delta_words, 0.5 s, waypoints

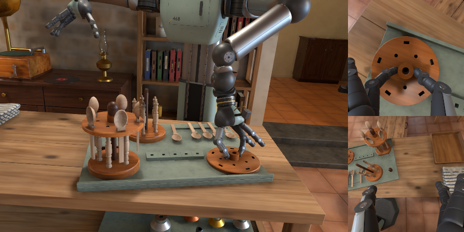R -368 96 1100, 2 81 -58, -100 1 -1, 126, tips 0 -76 145, 23 103 129, 0 74 147, -23 103 129. L 210 406 780, 18 91 -37, -90 1 -43, 31, tips 0 25 145, 23 -103 129, 0 -24 147, -23 -102 130. Base. Camera 451, 2 35 94, 100 -6 0

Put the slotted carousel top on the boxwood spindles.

R right 0t500500500i500500500r500500500 L left 1 up 7 near 1 tipaway 0 close 19t500485495i500508507m500523490r500508507 B500500500
